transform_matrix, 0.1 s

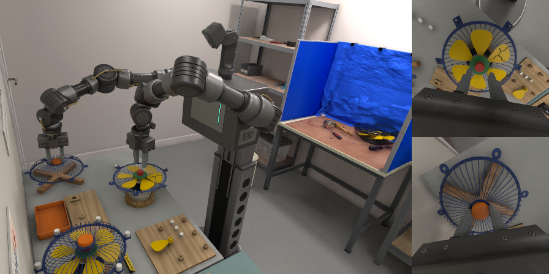R 676 -352 99, 0 1 -100, -95 30 0, 38. L 447 -24 183, 0 0 -100, -25 97 0, 36. Base. Camera 927 823 768, -63 -65 -42, -75 66 11
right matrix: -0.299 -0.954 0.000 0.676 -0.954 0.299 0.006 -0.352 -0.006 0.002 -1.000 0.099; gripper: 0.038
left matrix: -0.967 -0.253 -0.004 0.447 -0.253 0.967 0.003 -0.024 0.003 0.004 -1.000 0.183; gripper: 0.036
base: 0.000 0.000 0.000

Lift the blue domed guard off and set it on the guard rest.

right matrix: -0.298 -0.955 0.002 0.676 -0.955 0.298 0.003 -0.352 -0.004 -0.001 -1.000 0.084; gripper: 0.028
left matrix: -0.979 -0.205 0.003 0.446 -0.205 0.979 0.001 -0.026 -0.003 0.000 -1.000 0.182
